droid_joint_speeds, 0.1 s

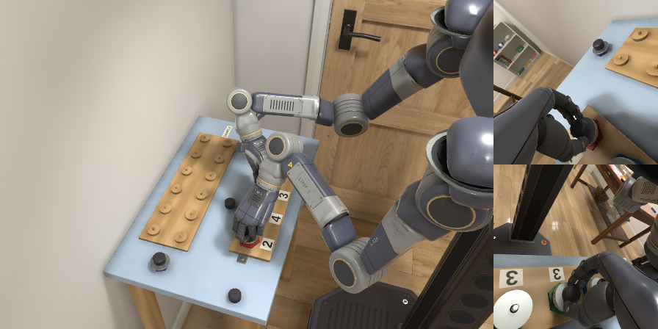R joints 1 41 -23 59 49 -116 -113, 443 -63 60, 0 0 -100, -78 62 0, 25, tips 15 27 124, 24 66 125, 6 67 125, -10 40 65, -21 39 59. L joints -13 23 -28 85 -27 -115 98, 444 105 54, 0 0 -100, -35 -94 0, 24, tips 15 -27 125, 23 -66 125, 6 -66 125, -10 -40 65, -21 -39 59. Torso joints 647. Base. Camera 257 710 935, 21 -67 -72, -95 -30 0

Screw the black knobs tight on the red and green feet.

[0.19, -0.51, 0.37, 0.75, -0.09, 0.39, 1.08, 0.91, 0.000, 0.000, 0.000, 0.000, 0.000, 0.000, 0.000, 0.000, 0.000, 0.000, 0.000, 0.000, 0.000, 0.000, -0.013, 0.40, -0.49, -0.35, 0.65, -0.21, 0.71, -1.24, 0.92, -0.003, -0.019, -0.004, 0.005, 0.012, 0.004, 0.000, 0.019, -0.007, 0.000, 0.000, 0.000, 0.000, 0.000, 0.000, -0.001, 0.000, 0.000, 0.00]
